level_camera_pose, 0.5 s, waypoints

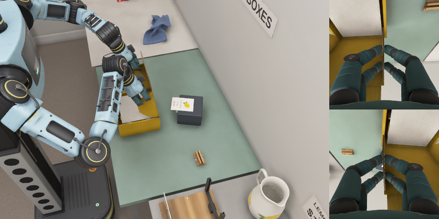R -83 885 775, 39 91 12, -33 1 94, 0, tips 18 -7 130, 19 6 130, -19 7 130, -19 -7 131. L -130 884 947, 39 91 9, -18 -2 98, 0, tips 19 5 131, 19 -9 130, -19 -8 131, -19 6 130. Base. Camera 1107, 0 78 63, 100 0 0
R479721444539591512467501594000t500500500i500500500m500500500r500500500 L467721487539591509482498598000t500500500i500500500m500500500r500500500 B500500500

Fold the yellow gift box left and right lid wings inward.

R470727443564576514483496598000t500509496i500487493m500486492r500515492 L459727483563575520466504594000t500490495i500515493m500516491r500489495 B501500500
